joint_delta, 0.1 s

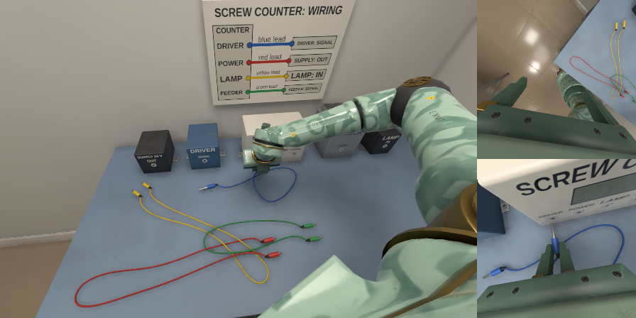R joints 90 60 -112 113 -154 76 -108, 489 -330 54, 38 -17 -91, -42 -91 0, 13. L joints 143 64 -109 111 164 -131 95, 396 325 384, 0 0 -100, 0 -100 0, 110. Torso joints 322. Base. Head -31 46. Camera 141 -42 559, 59 -36 -72, -52 -85 0

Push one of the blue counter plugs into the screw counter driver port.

R500501504479516485484488 B500500500
